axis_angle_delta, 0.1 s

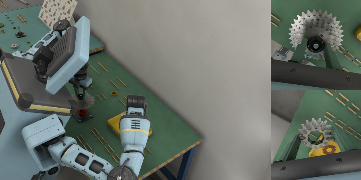R 390 -321 202, -1 0 -100, -78 63 1, 74. L 324 90 158, 0 1 -100, 53 -85 -1, 39. Base. Camera -87 -1011 1192, 43 63 -65, 86 -51 7

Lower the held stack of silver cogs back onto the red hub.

right position: 0.0 0.0 0.0; gripper: 6.3
left position: 0.0 0.0 -1.0; rotation: 0.97 0.23 0.12 0.1; gripper: 2.7
base: 0.0 0.0 0.0
